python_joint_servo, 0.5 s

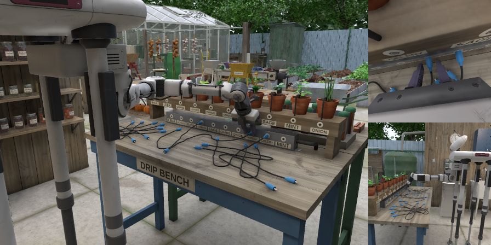R joints -30 89 92 98 -61 -78 -73, 845 -166 58, 49 1 -87, 2 -100 0, 31. Torso joints 611. Base. Camera -272 -782 438, 71 65 -26, 67 -74 -1
arm.servo_j([-0.531, 1.560, 1.609, 1.719, -1.065, -1.367, -1.269])
arm.gripper.move(0.031)
torso.move(0.611)
base.move(0.000, 0.000, 0.000)

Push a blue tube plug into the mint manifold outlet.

arm.servo_j([-0.582, 1.569, 1.555, 1.934, -1.110, -1.357, -1.136])
